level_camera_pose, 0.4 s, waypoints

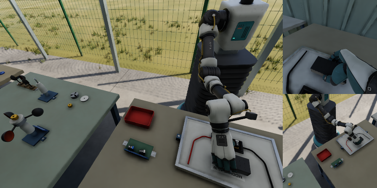R 321 581 203, 42 89 -17, -38 0 -92, 49, tips 16 14 124, 21 78 125, 4 79 126, -12 79 122, -27 85 110. Base. Camera 1442, -5 68 73, 100 7 0
R580645301542589483462500408049t500500500i500500500m500500500r500500500l500500500 B500500500

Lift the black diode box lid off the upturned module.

R580650301542589482461500408035t503548481i499472492m500484495r500493499
